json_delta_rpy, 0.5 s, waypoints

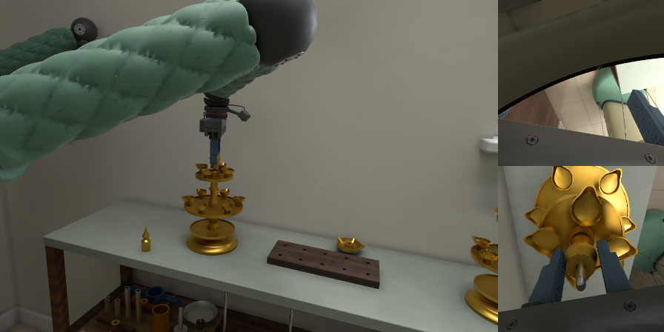R 732 -57 273, 0 1 -100, -70 -71 -1, 35. L 562 521 431, 0 0 -100, 0 -100 0, 110. Base. Camera 150 -852 500, 65 72 -24, 75 -66 6

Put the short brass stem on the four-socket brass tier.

{"right": {"position": {"x": -0.4, "y": 0.5, "z": -7.2}, "rotation": {"roll": 0.3, "pitch": 0.3, "yaw": 0.0}, "grip": 0.23}, "left": {"position": {"x": -0.7, "y": 0.3, "z": 0.0}}, "base": {"forward": 0.0, "left": 0.1, "turn_left": 0.0}}
